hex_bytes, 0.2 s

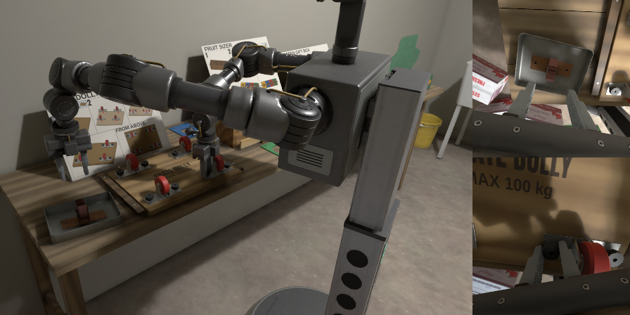R -81 707 1170, 0 100 0, 44 0 90, 26. L -442 578 926, 0 100 0, 86 0 52, 52. Base. Camera 751, 2 48 88, 100 -4 0

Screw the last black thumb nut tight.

800800800805800DACD24800800800800800800880800800800
